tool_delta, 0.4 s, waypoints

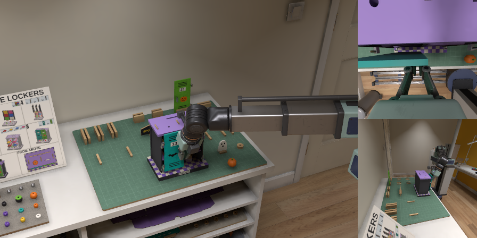R 30 980 1205, -16 91 37, 92 0 39, 5. Base. Camera 1095, 1 57 82, 100 -1 0

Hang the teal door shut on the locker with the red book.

R508500503500500500495
